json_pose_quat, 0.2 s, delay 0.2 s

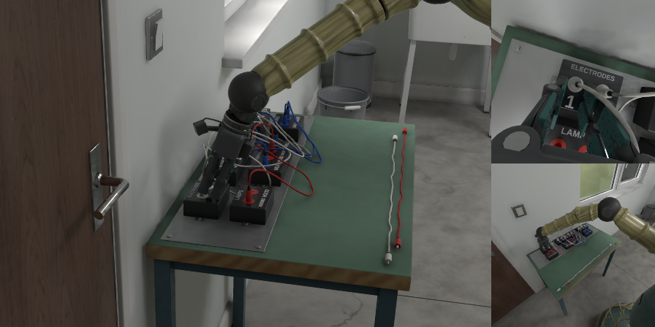R 993 44 72, 32 -4 -95, -14 -99 -1, 28. Camera 845 1581 802, 5 -91 -40, -100 -6 2
{"arm": {"position": [0.993, 0.044, 0.072], "rotation": [0.008, 0.984, -0.072, 0.164], "gripper": 0.028}}

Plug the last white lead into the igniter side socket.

{"arm": {"position": [0.984, 0.046, 0.109]}}
